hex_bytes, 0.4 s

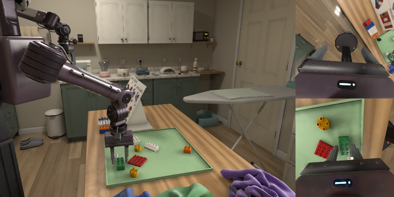R -119 462 727, -1 100 0, -98 0 -18, 43. L -488 128 1209, 0 100 0, 87 0 -49, 110. Base. Camera 497, 0 27 96, 100 1 0

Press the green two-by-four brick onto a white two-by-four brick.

8067F98708008008009D0800800800800800800000800800800
